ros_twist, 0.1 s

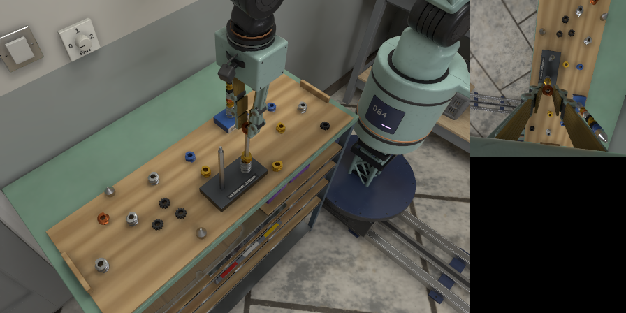R 721 -122 222, -1 0 -100, 0 -100 0, 28. Camera 1145 269 858, -42 -43 -80, -72 69 0

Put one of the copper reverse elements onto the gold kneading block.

twist: {linear: {x: 0.001, y: -0.002, z: -0.132}, angular: {x: 0.01, y: -0.04, z: 0.04}}
gripper: {position: 0.021}
